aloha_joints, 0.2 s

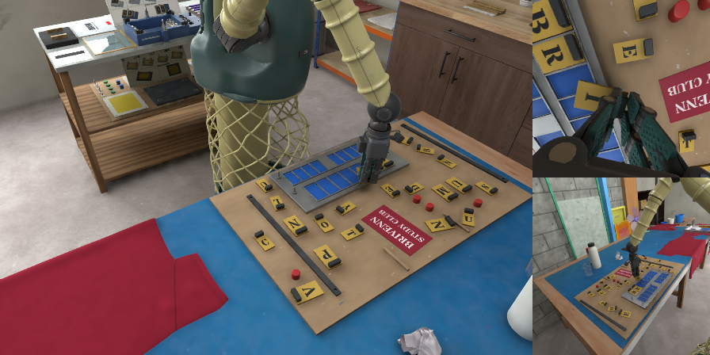R joints 139 20 6 113 -41 -33 -12, 672 -301 74, -1 -3 -100, 65 -76 2, 12. Torso joints 605. Base. Camera 1056 -1213 845, -50 58 -64, 76 65 0
[2.430, 0.346, 0.111, 1.980, -0.722, -0.575, -0.210, 0.10, 0.605, 0.000, 0.000, 0.000]

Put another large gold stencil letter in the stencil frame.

[2.438, 0.325, 0.160, 2.027, -0.819, -0.575, -0.359, 0.00, 0.604, 0.000, 0.000, 0.000]
